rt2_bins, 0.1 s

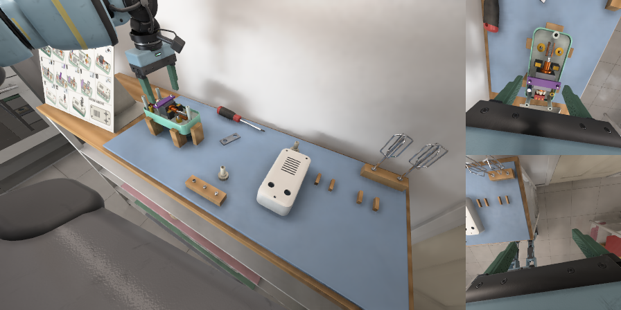R 417 -350 298, -1 0 -100, 0 -100 0, 110. L 546 426 157, 0 0 -100, -99 14 0, 80. Base. Head 25 48. Camera 186 34 426, 61 28 -74, 42 -91 0

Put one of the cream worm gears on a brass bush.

0 128 128 128 128 128 128 0 130 112 133 128 128 117 160 128 128 128 128 128
